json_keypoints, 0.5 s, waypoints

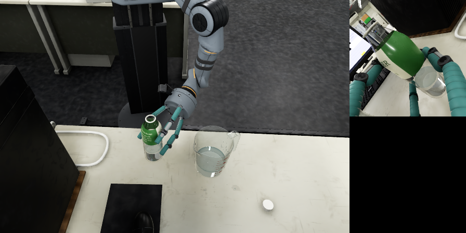R 622 -15 111, 72 -66 -22, -67 -74 1, 89. Camera 1077 -26 737, -66 11 -74, 17 98 0
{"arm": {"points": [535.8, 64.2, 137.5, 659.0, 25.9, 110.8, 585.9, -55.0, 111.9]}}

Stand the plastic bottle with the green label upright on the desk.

{"arm": {"points": [535.4, 62.4, 123.6, 657.3, 23.2, 96.7, 587.8, -54.5, 97.1]}}
